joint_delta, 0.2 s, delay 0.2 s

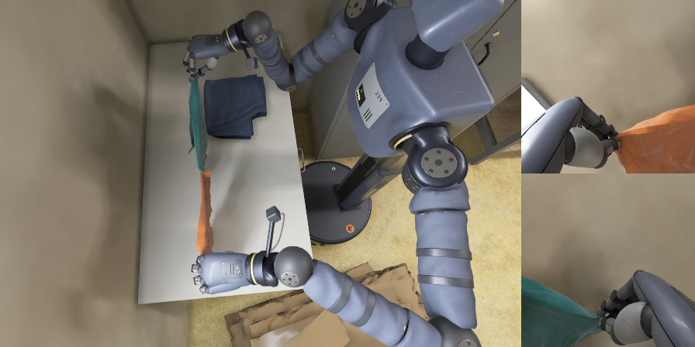R joints 33 7 -7 131 2 -96 12, 559 -193 1342, 50 3 -87, 87 -4 50, 0, tips 14 38 124, 22 50 126, 3 48 125, -13 47 122, -28 49 109. L joints 74 79 -68 119 45 -43 53, 586 324 1343, 50 -9 -86, -86 7 -50, 0, tips 23 -44 123, 23 -56 127, 6 -42 121, -12 -47 122, -28 -49 109. Torso joints 936. Base. Camera 453 373 2025, -4 -33 -94, -99 17 -2

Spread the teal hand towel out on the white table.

R500500501498501502499501t507542475i496474487m502488493r500501500l500501500 L499498500497499501500500t499464477i496532484m499503498r500500500l500499500 B398504452
